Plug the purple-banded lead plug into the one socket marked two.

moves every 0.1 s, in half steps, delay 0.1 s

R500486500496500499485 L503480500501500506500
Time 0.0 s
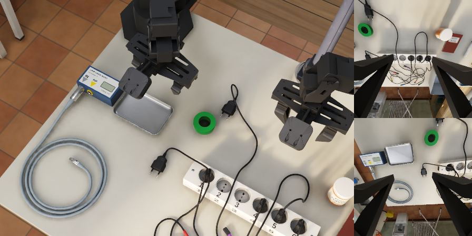C563 R493728383500600502583501444066 L565724352502600500582498443066

R501490496492500501500
R500498490485498506500
R501510483476496512500
R504522478466494517500
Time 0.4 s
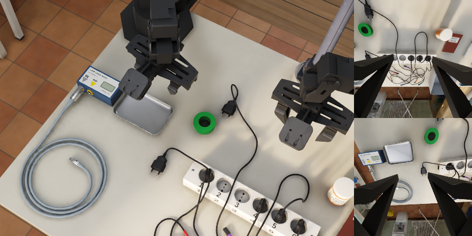C563 R493730381497600498583501445051 L565724352502600500582498444066

R507532472460492522500
R506544469457492522500
R505552468456492524500
R503558467454492523500
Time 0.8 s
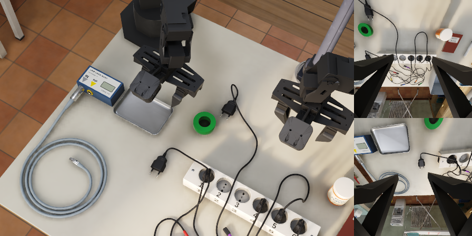C563 R493738377487598482585501447051 L565724352502600500582498444066

R503564467454490523500
R500568467454490523500
R500570467454488523500
R501572470454488523500
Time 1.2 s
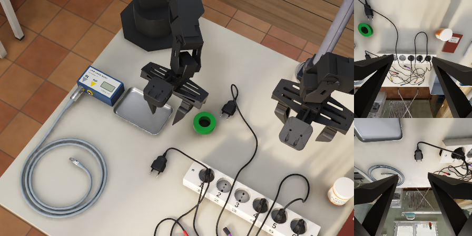C563 R493750372476589461586501449051 L565724352502600500582498444066

R503576470456488521500
R506580469458486521500
R508576471463484522500
R508566473468484521500
